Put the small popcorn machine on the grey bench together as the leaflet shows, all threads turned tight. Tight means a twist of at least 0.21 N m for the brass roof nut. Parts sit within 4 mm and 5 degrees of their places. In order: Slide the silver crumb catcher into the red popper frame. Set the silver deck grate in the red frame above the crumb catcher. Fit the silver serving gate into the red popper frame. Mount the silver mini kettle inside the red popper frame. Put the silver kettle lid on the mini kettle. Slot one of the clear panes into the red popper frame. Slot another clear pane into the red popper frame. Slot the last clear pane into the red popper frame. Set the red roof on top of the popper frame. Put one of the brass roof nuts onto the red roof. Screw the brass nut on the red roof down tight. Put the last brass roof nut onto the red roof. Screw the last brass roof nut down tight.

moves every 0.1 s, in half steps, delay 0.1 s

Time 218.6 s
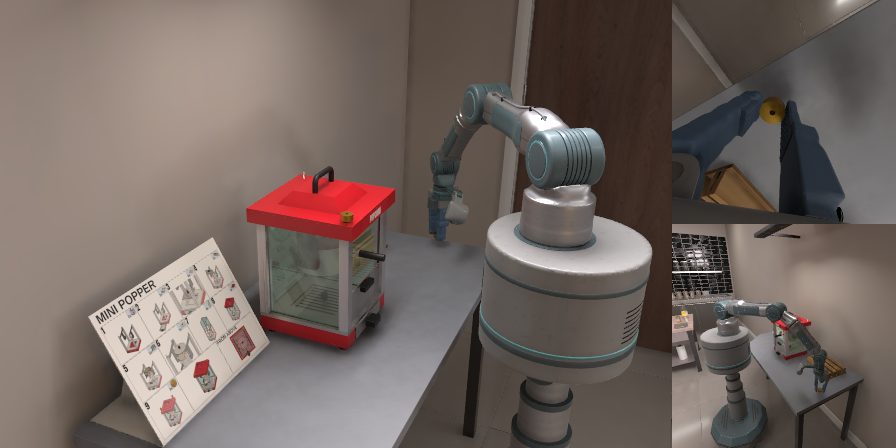C523 R589729771500600501535501406028e604602700

R499488498
hold
hold
hold
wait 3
R493486492500496500500
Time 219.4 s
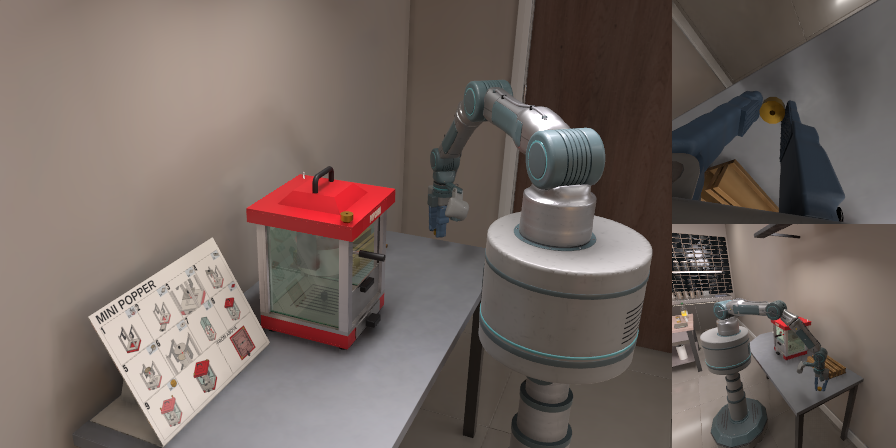C523 R589727771500600500535500406028e604600700

R483476484500490500500
R469462474500484500500
R456450465500476500500
R442436455500470500500
R434426447500464500500
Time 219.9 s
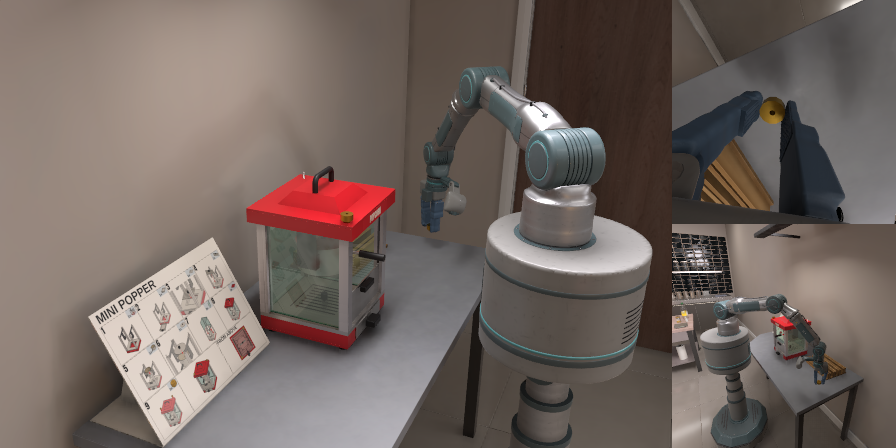C523 R581719766500600501548501412028e600591698

R426418441500462500500
R423416438498460501500
R423416438498460501500
R423416438498460501500
R423414438500460500500
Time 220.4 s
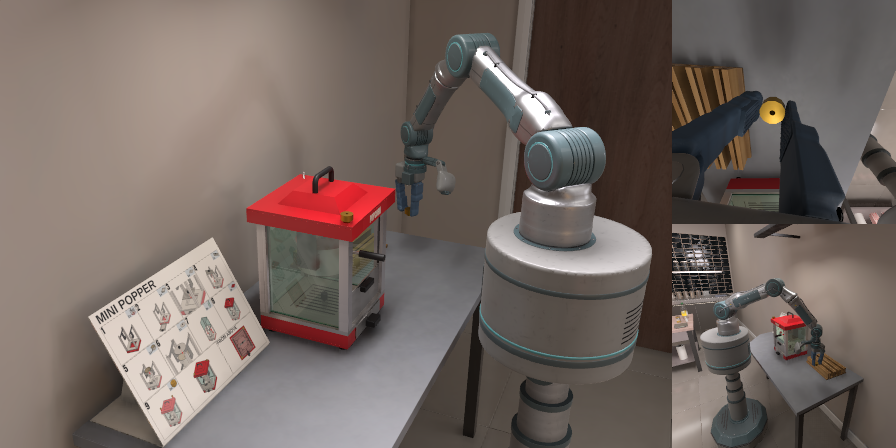C523 R562699751499600501576501435028e589569688

R423414438500460500500
R423416438498462501500
R423416438498462501500
R422416436498460499500
R423416438500460500500
